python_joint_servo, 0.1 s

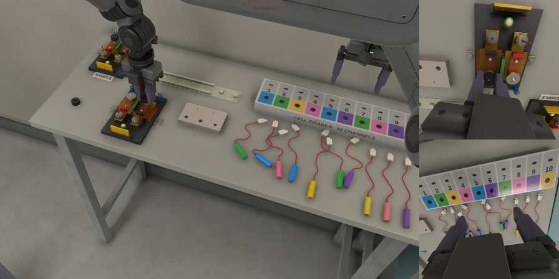R joints -9 2 -15 102 -4 -93 19, 367 -154 185, 0 0 -100, 0 -100 0, 94. L joints 15 58 -70 88 -37 -29 -88, 252 371 59, 0 0 -100, 11 99 0, 23. Torso joints 751. Base. Camera -435 -39 819, 61 20 -77, 33 -94 2
right.servo_j([-0.154, 0.036, -0.253, 1.786, -0.070, -1.628, 0.325])
right.gripper.move(0.094)
left.servo_j([0.258, 1.011, -1.221, 1.543, -0.641, -0.513, -1.544])
left.gripper.move(0.023)
torso.move(0.751)
base.move(0.000, 0.000, 0.000)

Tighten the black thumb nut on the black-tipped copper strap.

left.servo_j([0.271, 1.015, -1.241, 1.543, -0.635, -0.507, -1.624])
left.gripper.move(0.018)
